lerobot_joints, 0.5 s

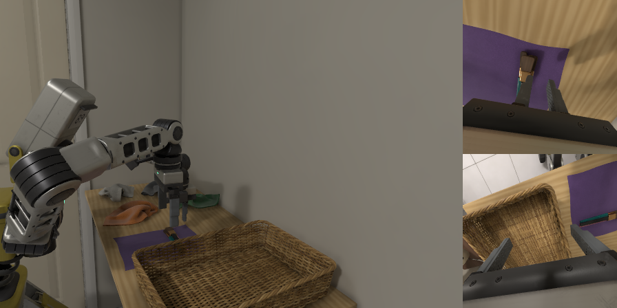R joints -15 131 40 101 -48 98 -146, 362 -292 215, 0 0 -100, 0 100 0, 110. L joints 108 9 -99 75 109 -89 -22, 475 -5 62, 0 -1 -100, 100 6 0, 27. Torso joints 277. Base. Camera 181 -1028 532, 43 88 -21, 90 -43 4
{"right_j1.pos": -15.4, "right_j2.pos": 130.8, "right_j3.pos": 39.5, "right_j4.pos": 101.3, "right_j5.pos": -47.6, "right_j6.pos": 97.5, "right_j7.pos": -145.8, "right_grip.pos": 100, "left_j1.pos": 108.1, "left_j2.pos": 8.8, "left_j3.pos": -99.2, "left_j4.pos": 74.7, "left_j5.pos": 109.2, "left_j6.pos": -88.5, "left_j7.pos": -22.4, "left_grip.pos": 25, "t1.pos": 276.6, "forward.pos": 0.0, "left.pos": 0.0, "turn_left.pos": 0.0}

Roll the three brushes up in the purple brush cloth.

{"right_j1.pos": -15.4, "right_j2.pos": 130.7, "right_j3.pos": 39.5, "right_j4.pos": 101.3, "right_j5.pos": -47.7, "right_j6.pos": 97.6, "right_j7.pos": -145.8, "right_grip.pos": 100, "left_j1.pos": 107.2, "left_j2.pos": 13.4, "left_j3.pos": -101.2, "left_j4.pos": 72.9, "left_j5.pos": 107.9, "left_j6.pos": -88.5, "left_j7.pos": -29.0, "left_grip.pos": 25, "t1.pos": 276.5, "forward.pos": 0.0, "left.pos": 0.0, "turn_left.pos": 0.0}
